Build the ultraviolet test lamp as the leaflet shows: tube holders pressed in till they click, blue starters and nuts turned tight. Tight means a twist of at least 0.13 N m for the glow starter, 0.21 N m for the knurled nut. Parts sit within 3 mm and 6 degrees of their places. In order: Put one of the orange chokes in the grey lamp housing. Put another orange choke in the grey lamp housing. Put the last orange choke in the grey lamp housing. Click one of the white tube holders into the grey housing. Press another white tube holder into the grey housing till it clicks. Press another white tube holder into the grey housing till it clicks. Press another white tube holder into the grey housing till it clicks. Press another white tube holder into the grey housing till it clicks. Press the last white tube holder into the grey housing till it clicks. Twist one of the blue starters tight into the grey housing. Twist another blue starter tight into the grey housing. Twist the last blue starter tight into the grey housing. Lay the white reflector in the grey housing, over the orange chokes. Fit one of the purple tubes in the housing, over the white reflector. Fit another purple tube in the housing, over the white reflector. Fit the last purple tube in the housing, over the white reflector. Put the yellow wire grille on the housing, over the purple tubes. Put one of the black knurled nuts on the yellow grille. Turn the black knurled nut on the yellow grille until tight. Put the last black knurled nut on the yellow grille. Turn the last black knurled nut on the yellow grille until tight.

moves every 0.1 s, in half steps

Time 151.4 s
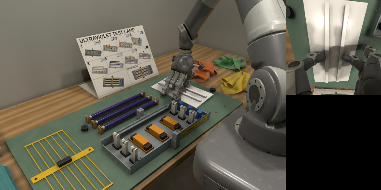C530 R550631498500600500430500429046t500466659i530595676m500535665r470607671e568495427

R500486500
R499484502
R500480500
R500466500
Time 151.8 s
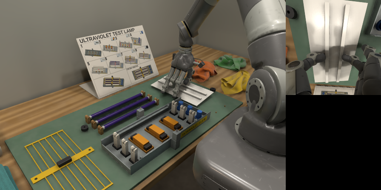C530 R550628498500600500430500429046t500466658i530595676m500535665r470607671e568494426

R501454498
R500448500
R499444497
R498444495500504500500
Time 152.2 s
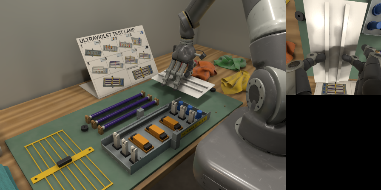C530 R550617498500600500430500429046t500466658i530595676m500535665r470607671e569488421

R496450488500508500500
R487462472500516500500
R480476455500526500500
R472486435498534499500
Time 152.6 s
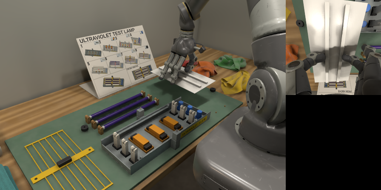C530 R548609492500600501421500439046t500466658i530595676m500535665r470607671e568482414

R468494423498540499500
R465498420500544500500
R465498420500544500500
R466498418498544499500
